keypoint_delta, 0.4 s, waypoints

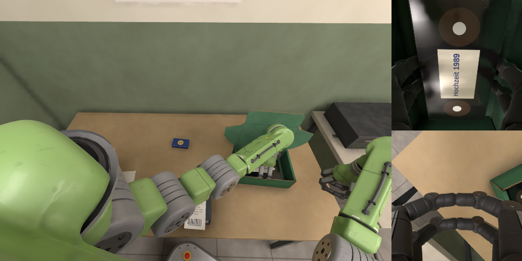R 498 628 239, 0 100 0, -82 0 57, 0, tips 19 -6 127, 18 5 127, -18 5 127, -18 -6 126. L 309 753 392, 0 100 0, 11 0 99, 99, tips 18 59 148, 18 -56 147, -18 -55 147, -18 59 147. Base. Camera 779, 0 77 64, 100 0 0

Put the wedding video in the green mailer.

R500500500500500500500500500t500497502i500501501m500501501r500499501 L499503500501500506500500493t500504500i500496500m500496500r500504500 B500500500
